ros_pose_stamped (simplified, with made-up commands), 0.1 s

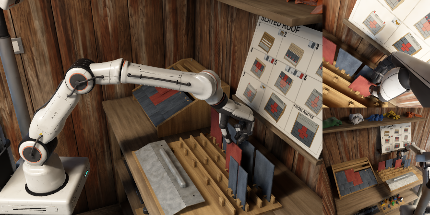R 805 71 202, 1 1 -100, 92 39 1, 18, tips 22 47 176, 34 86 178, 9 86 178, -14 57 94, -30 55 84. Base. Camera 647 -1070 928, -9 88 -46, 100 8 -4
pose: {position: {x: 0.8049, y: 0.0707, z: 0.2022}, orientation: {x: 0.552, y: 0.834, z: 0.005, w: 0.001}}
gripper: {position: 0.0183}
thumb: {thumb_x: 0.0216, thumb_y: 0.0466, thumb_z: 0.1764}
index: {index_x: 0.0338, index_y: 0.0862, index_z: 0.1780}
middle: {middle_x: 0.0088, middle_y: 0.0863, middle_z: 0.1779}
ring: {ring_x: -0.0143, ring_y: 0.0571, ring_z: 0.0939}
little: {little_x: -0.0302, little_y: 0.0554, little_z: 0.0844}
base: {forward: 0.0000, left: 0.0000, turn_left: 0.000}

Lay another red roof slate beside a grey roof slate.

pose: {position: {x: 0.8060, y: 0.0719, z: 0.1800}, orientation: {x: 0.552, y: 0.834, z: 0.004, w: 0.001}}
gripper: {position: 0.0184}
thumb: {thumb_x: 0.0215, thumb_y: 0.0468, thumb_z: 0.1762}
index: {index_x: 0.0336, index_y: 0.0860, index_z: 0.1778}
middle: {middle_x: 0.0088, middle_y: 0.0866, middle_z: 0.1778}
ring: {ring_x: -0.0144, ring_y: 0.0571, ring_z: 0.0935}
little: {little_x: -0.0304, little_y: 0.0552, little_z: 0.0843}
base: {forward: -0.0001, left: 0.0000, turn_left: 0.000}
